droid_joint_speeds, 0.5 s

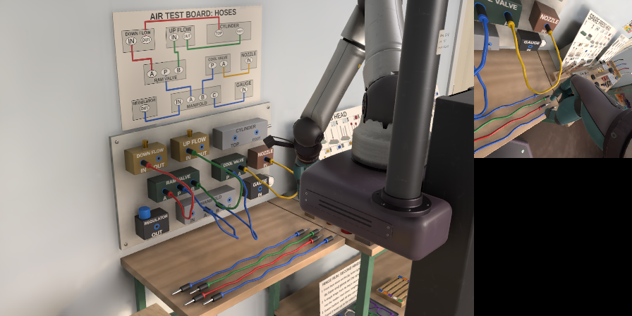R joints 48 60 29 121 47 -44 -37, 429 -178 1024, -5 6 -100, 63 -77 -8, 10, tips 15 29 124, 15 65 125, 6 44 74, -10 41 66, -21 40 59. Torso joints 965. Base. Camera -405 790 1604, 71 -61 -35, -66 -75 0

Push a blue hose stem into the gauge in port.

[-0.19, 0.29, -0.26, -0.03, -0.39, -0.29, -0.21, 0.90, 0.000, 0.000, 0.000, 0.000, 0.000, 0.000, 0.000, 0.000, 0.000, 0.000, 0.000, 0.000, 0.000, 0.000, 0.000, -0.001, 0.000, 0.000, 0.000]
